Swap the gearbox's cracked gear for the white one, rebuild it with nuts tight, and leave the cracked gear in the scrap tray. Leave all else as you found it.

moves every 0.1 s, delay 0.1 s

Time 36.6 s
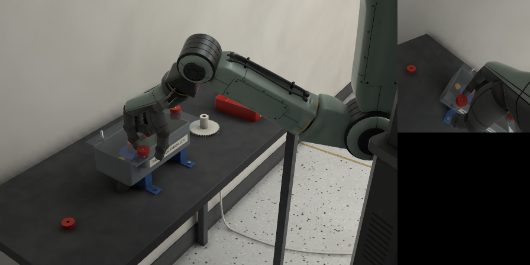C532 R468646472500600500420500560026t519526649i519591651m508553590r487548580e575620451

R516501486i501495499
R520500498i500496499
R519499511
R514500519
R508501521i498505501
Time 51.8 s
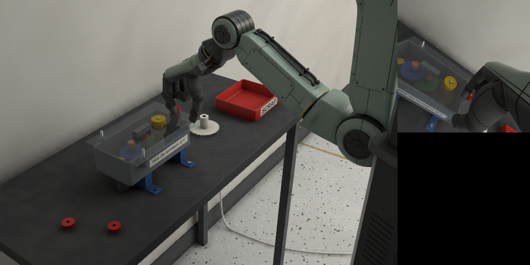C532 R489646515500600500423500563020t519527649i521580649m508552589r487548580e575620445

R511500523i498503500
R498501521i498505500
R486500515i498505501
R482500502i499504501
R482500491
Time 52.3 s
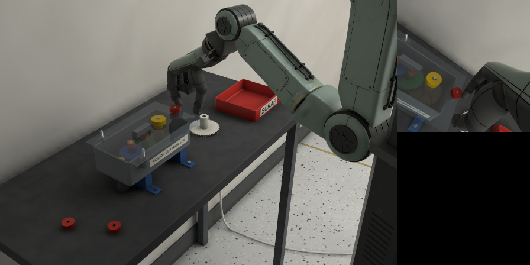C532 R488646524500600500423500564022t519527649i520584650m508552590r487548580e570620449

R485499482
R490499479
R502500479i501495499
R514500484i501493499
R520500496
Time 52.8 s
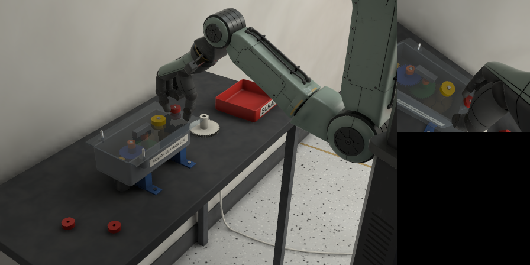C532 R484646515500600500423500564025t519527649i520589650m508552589r487548580e571620449

R521500509i500493499
R519500520
R512500524i497502500
R498501521i497505501
R486500515i499505501
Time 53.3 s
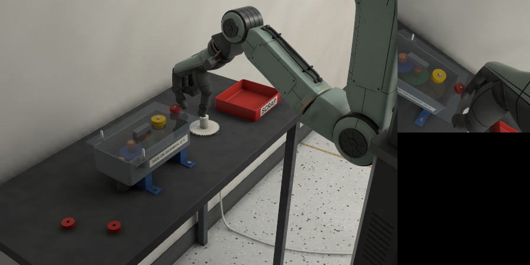C532 R491646523500600500423500564021t519527649i520582649m508552590r487548580e571620448

R482500502
R482500490
R485499482
R491499479
R503500479i501495499
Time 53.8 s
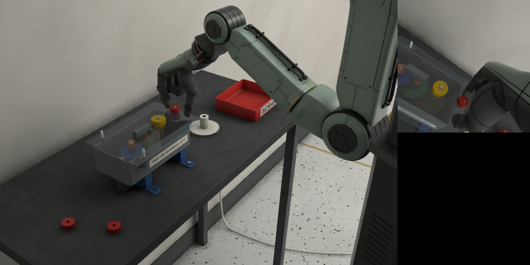C532 R483646519500600500423500564025t520527649i519590650m508552590r487548580e569620451

R514500484i501494499
R520500496i500494499
R521500509i500494499
R519501520i498495499
R513500524500502500500i497502501
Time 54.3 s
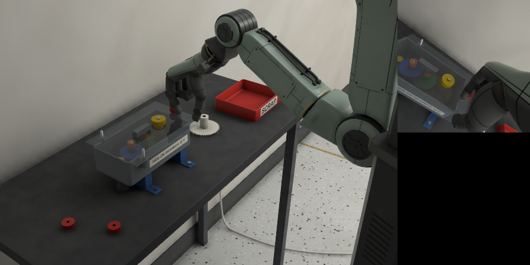C532 R490646516500600500422500563020t519526649i522579648m508552589r487548580e574620446

R499501521i497506502
R486501515i498505501
R482500502i499503500
R483499490i500502500
R486499482
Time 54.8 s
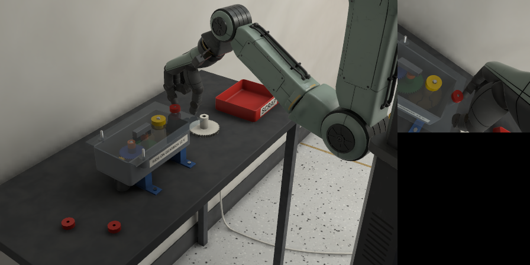C532 R485646523500600500424500564024t520527649i519588650m508552590r487548580e569620451

R491499479
R502500479i501495499
R514500484i501493499
R520500496i500494499
R521500509i499493499
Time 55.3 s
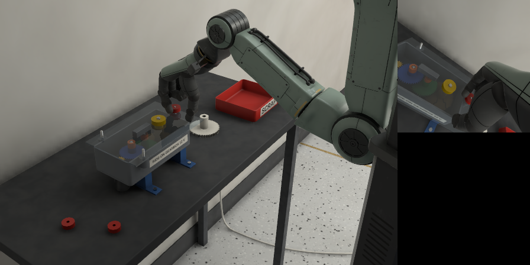C532 R486646514500600500423500564024t519526649i522587650m508552590r487548580e574620446

R519500519i498495499
R513500524i497503500
R499501522i497506501
R486500516i498505501
R476500506i499504501
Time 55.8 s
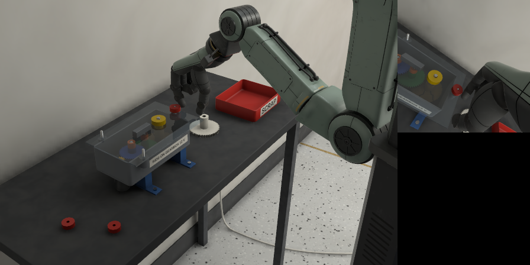C532 R489646524500600500423500564022t520527649i520583650m508552590r487548580e570620450

R474500499
R483499498i500501500
hold
hold
hold
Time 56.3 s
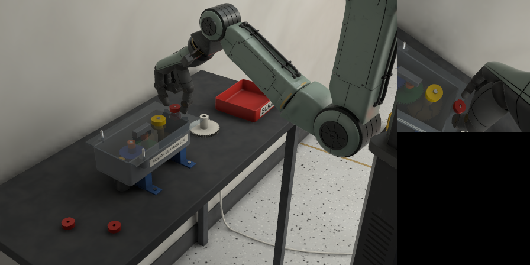C532 R481646524500600500423500564023t520527649i520585650m508552590r487548580e566620454

R509500501
R516500502
R509500496
R498500489
R491501483
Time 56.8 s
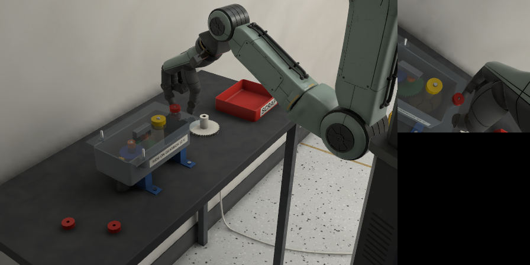C532 R485646523500600500424500564024t519527649i519588650m508552590r487548580e569620451

R491501479
R502500479i501494499
R514500484
R520500497i500494499
R520500510
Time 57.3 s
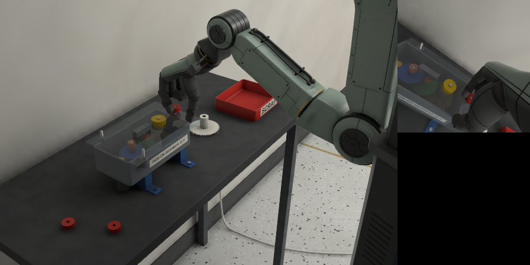C532 R486646514500600500423500564024t519526649i521587650m508552589r487548580e573620447

R518500520
R511500523i497504501
R498501521i498506501
R486501515i499504501
R481500502i499503500
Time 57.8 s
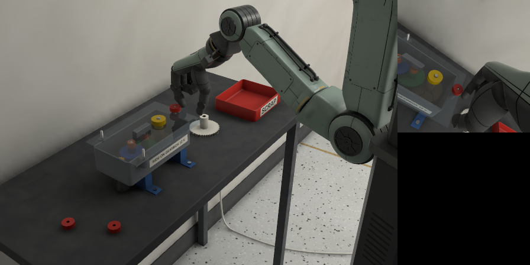C532 R489646524500600500423500564022t520527649i520584650m508552590r487548580e570620449

R482499491
R485499483
R491500479i500497500
R502500479i501495500
R514500484i501494499
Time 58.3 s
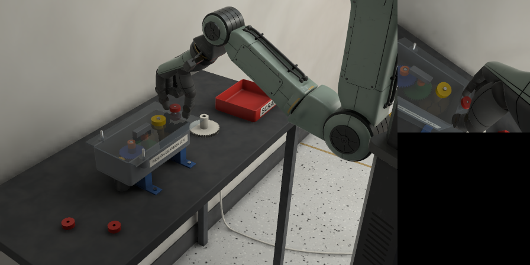C532 R483646516500600500423500564026t519527649i519591651m508552590r487548580e571620449

R520500496i501492499
R521500509i500493499
R519500520
R514500525i496501500
R500501522i497506501
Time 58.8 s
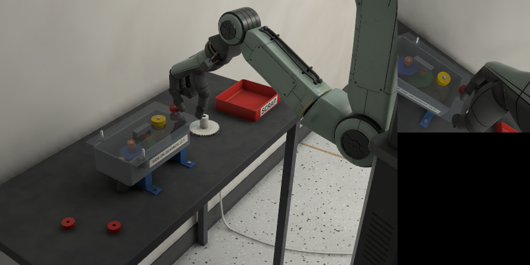C532 R492646520500600500423500564020t519526649i521579649m508552589r487548580e573620446

R486501516i498506501
R481500502
R482499490i500503500
R486499482
R492500479
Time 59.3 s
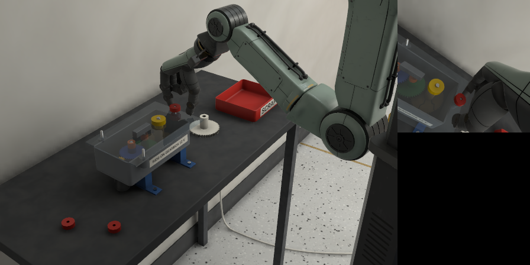C532 R484646522500600500424500565025t520527649i519589650m508552590r487548580e569620451

R503500480i500496499
R514500485i500495499
R520500497
R521500509i499497500
R518500519
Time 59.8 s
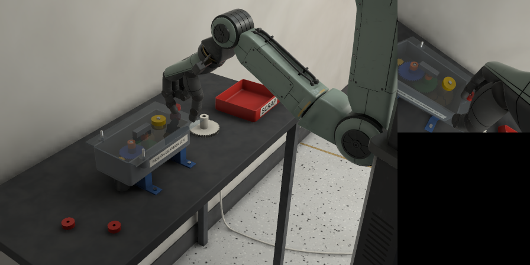C532 R488646515500600500423500564021t519526649i522580649m508552589r487548580e574620446

R510501523i497505502
R497501520i498507502
R486500515
R477498507i500502500
R474497500
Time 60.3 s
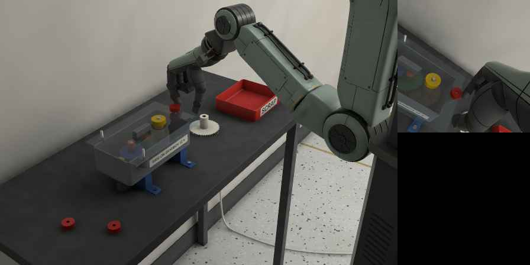C532 R486646525500600500423500564023t520527649i519586651m508552590r487548580e568620452

R483498498i500500499
R494499499
hold
hold
R501502500t500502500i500499500
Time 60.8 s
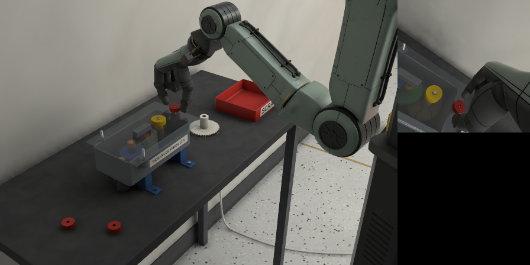C532 R481645524500600500423500564023t520527649i520585650m508552590r487548580e566620454

R500503500t500505500i500496500
R500502500
Rt500504500i500496500
Rt500504500i501496500
Ri501496500
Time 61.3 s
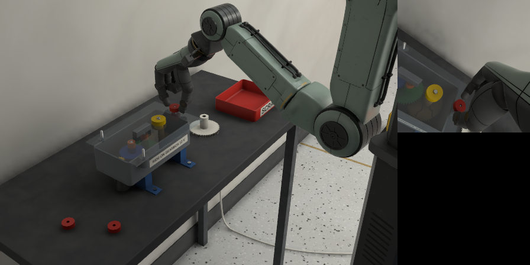C532 R481646524500600500423500564016t520532649i520582650m508552589r487548580e566620453

Rt499504500i500496500
Rt500499500i500496500
Ri500496500
Ri500496500
Ri500495500
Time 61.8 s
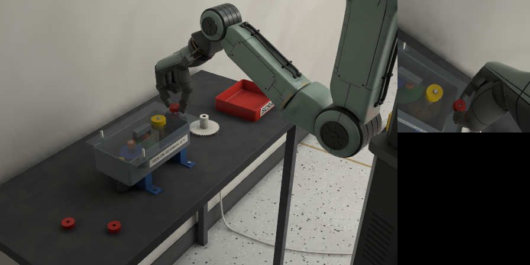C532 R481646524500600500423500564013t519532649i521576650m508552589r487548580e566620453

Rt500504499i500498499
R500499500t501508498i501495498m500500498r500500498
R500497500t501511498i502492497m500500496r500500496
R500497500
Ri501491498m500500496r500500496
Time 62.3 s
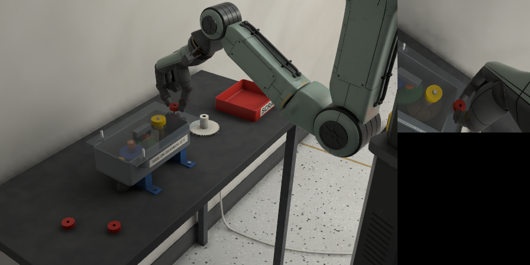C532 R481645524500600500423500564010t520534648i522574650m508552586r487548576e566620454

R500499500m500500496r500500497
R500497500m500500496r500500497
R501489500m500500496r500501497
R504483500500499500500
R517485502500496500500m500500496r500501497
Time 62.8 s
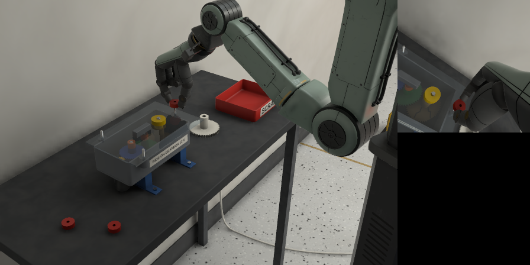C532 R482641524500600500423500564010t520534649i521574650m508552580r487549572e565620454

R532492505500492500500
R540506506500489500500m500501497r500501497
R541520507500488500500
R532535505500487499500
R520546503500488499500m500501499r500501499
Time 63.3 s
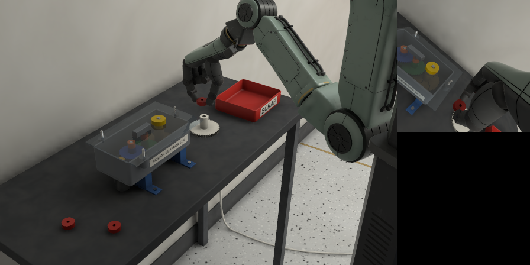C532 R500645527499600501413499549010t520534649i521574650m508553577r487551568e570620449

R513550503500488499500
R511547502500489499500
R508536501500492500500
R505525501500495500500
R502517500501497500500
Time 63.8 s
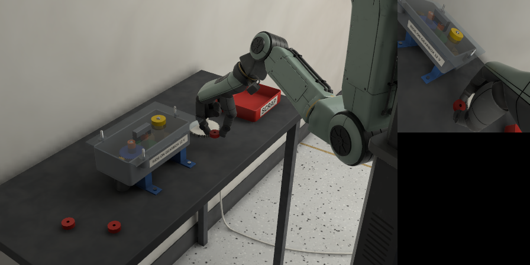C532 R507670528500600500405500530011t520534649i521574650m508554576r486551567e571620445

R501512500
R501510500
R500509500
R500505500
hold
